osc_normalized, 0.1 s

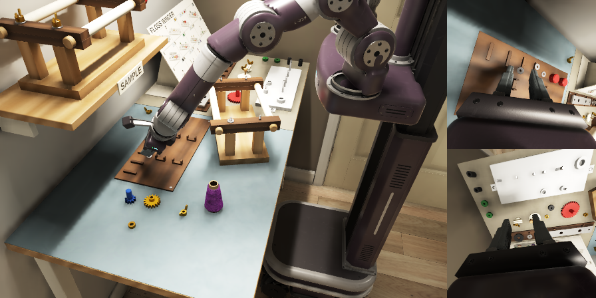R 338 -347 199, -1 0 -100, 1 100 0, 45. L 585 302 64, 54 -31 -78, 8 -91 42, 35. Base. Camera 177 1026 700, 19 -76 -63, -97 -26 1

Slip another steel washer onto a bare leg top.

[0.000, 0.000, 0.000, 0.000, 0.000, 0.000, 0.04, 0.001, 0.000, -0.003, -0.049, -0.011, 0.067, 0.26, 0.000, 0.000, 0.000]
